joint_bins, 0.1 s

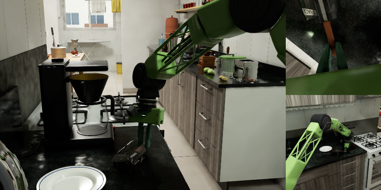R joints 11 45 79 12 63 -127, 952 -135 18, -7 20 -98, 94 34 0, 15. Torso joints 541. Base. Camera 323 553 428, 66 -72 -24, -74 -68 0

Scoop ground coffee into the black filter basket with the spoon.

128 127 127 125 129 130 0 128 128 128 128
